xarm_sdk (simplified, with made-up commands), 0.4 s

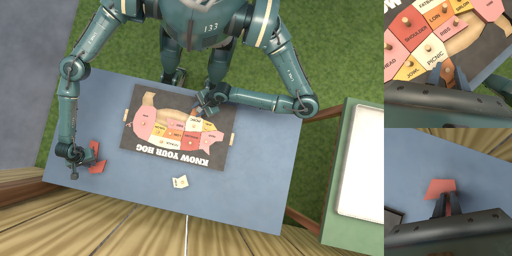R 664 -330 31, 28 17 -95, 54 -84 1, 12. L 327 72 38, 33 -40 -86, -77 -64 0, 32. Base. Camera 500 84 1245, -8 -1 -100, -23 97 1
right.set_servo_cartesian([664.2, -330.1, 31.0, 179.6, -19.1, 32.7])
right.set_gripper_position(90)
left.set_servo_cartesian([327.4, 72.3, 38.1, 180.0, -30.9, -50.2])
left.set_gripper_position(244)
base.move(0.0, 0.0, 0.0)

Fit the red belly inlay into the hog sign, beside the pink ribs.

right.set_servo_cartesian([642.4, -309.2, 80.7, 179.5, -19.1, 24.9])
right.set_gripper_position(44)
left.set_servo_cartesian([342.3, 73.2, 72.7, 180.0, -31.0, -48.1])
base.move(-0.1, 0.1, 0.0)
